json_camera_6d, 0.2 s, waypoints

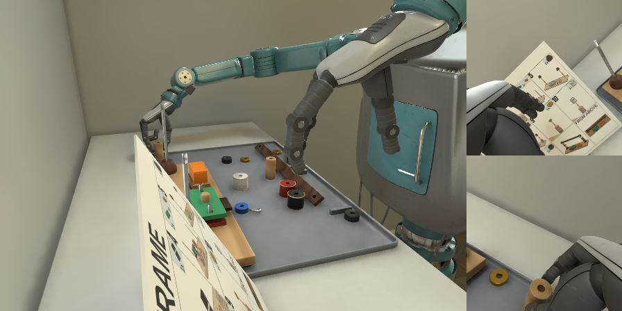R -217 -24 979, 15 99 -2, -94 14 -32, 10, tips 15 29 124, 16 63 125, 6 44 72. L 118 -6 359, 1 93 37, 96 -11 26, 96, tips 15 12 123, 21 -106 124, 4 -106 125. Base. Camera 384, -1 -93 -37
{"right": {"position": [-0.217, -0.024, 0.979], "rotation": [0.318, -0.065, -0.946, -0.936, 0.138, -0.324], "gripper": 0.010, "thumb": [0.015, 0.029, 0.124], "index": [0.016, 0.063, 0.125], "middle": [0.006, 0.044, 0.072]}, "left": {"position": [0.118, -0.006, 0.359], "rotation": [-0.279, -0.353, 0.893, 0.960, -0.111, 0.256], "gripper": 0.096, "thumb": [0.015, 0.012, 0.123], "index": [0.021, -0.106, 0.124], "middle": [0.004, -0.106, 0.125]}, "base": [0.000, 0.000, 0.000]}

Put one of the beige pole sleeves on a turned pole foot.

{"right": {"position": [-0.218, -0.048, 0.964], "rotation": [0.318, -0.065, -0.946, -0.936, 0.137, -0.324], "gripper": 0.000, "thumb": [0.016, 0.041, 0.121], "index": [0.017, 0.051, 0.122], "middle": [0.006, 0.044, 0.069]}, "left": {"position": [0.118, -0.006, 0.359], "rotation": [-0.279, -0.353, 0.893, 0.960, -0.111, 0.256], "gripper": 0.096, "thumb": [0.015, 0.012, 0.123], "index": [0.021, -0.106, 0.124], "middle": [0.004, -0.106, 0.125]}, "base": [0.000, 0.000, 0.000]}
